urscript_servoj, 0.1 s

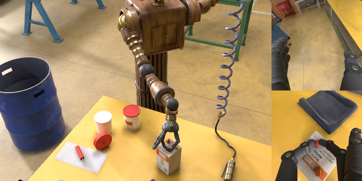R joints 53 -4 42 154 58 -63, 860 -259 193, 62 -31 -72, -34 -94 11, 7, tips 0 -14 144, 23 84 143, 0 11 146, -23 82 144. L joints 37 106 112 -115 88 -57, 455 633 714, 60 62 -50, 53 -78 -33, 126, tips 0 76 145, 23 -74 147, 0 -74 147, -23 -74 147. Torso joints 923. Camera 1875 -726 1493, -75 22 -63, 31 95 -4
servoj([0.9215, -0.0772, 0.7341, 2.6799, 1.0064, -1.1053]) # right
rq_move(240) # right
set_thumb([0.000, -0.014, 0.144]) # right
set_index([0.023, 0.084, 0.143]) # right
set_middle([0.000, 0.011, 0.146]) # right
set_ring([-0.023, 0.082, 0.144]) # right
servoj([0.6423, 1.8570, 1.9478, -2.0090, 1.5381, -0.9864]) # left
rq_move(0) # left
set_thumb([0.000, 0.076, 0.145]) # left
set_index([0.023, -0.074, 0.147]) # left
set_middle([0.000, -0.074, 0.147]) # left
set_ring([-0.023, -0.074, 0.147]) # left
set_torso([0.923])

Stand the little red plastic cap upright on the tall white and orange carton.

servoj([0.9258, -0.0794, 0.7243, 2.6769, 1.0022, -1.1014]) # right
rq_move(235) # right
set_thumb([0.000, -0.016, 0.144]) # right
set_index([0.023, 0.086, 0.143]) # right
set_middle([0.000, 0.013, 0.146]) # right
servoj([0.6546, 1.8402, 1.9512, -2.0198, 1.5544, -0.9937]) # left
